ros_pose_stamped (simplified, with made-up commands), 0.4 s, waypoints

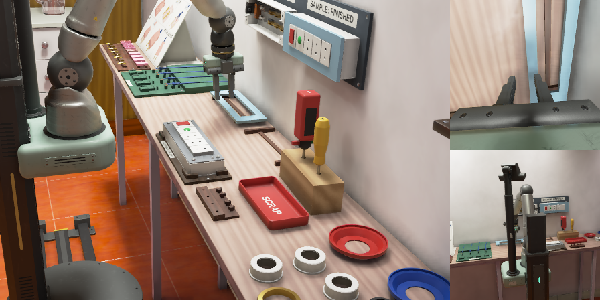R 483 50 68, 6 -1 -100, 100 -2 6, 33. Base. Camera -59 -1523 619, 30 86 -40, 95 -32 3
pose: {position: {x: 0.4828, y: 0.0498, z: 0.0685}, orientation: {x: 0.714, y: 0.700, z: 0.017, w: 0.022}}
gripper: {position: 0.0327}
base: {forward: 0.0000, left: 0.0000, turn_left: 0.000}

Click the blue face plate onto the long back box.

pose: {position: {x: 0.5023, y: 0.0899, z: 0.0401}, orientation: {x: 0.714, y: 0.699, z: 0.026, w: 0.025}}
base: {forward: 0.0000, left: -0.0002, turn_left: 0.000}
